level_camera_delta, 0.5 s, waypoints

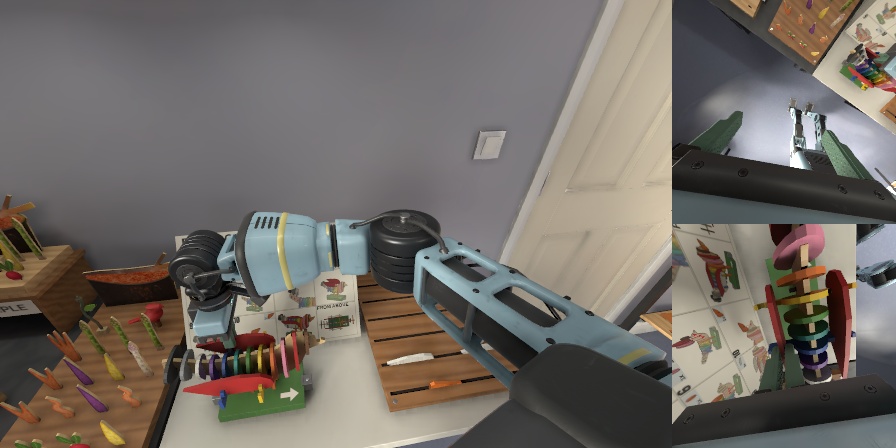R -210 475 328, 0 100 3, 15 3 -99, 5. L -401 140 12, 0 100 0, 88 0 48, 110. Base. Head -28 32. Camera 600, 0 53 85, 100 0 0

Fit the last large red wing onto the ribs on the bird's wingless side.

R500503502497500499495 L500500500 B500500500
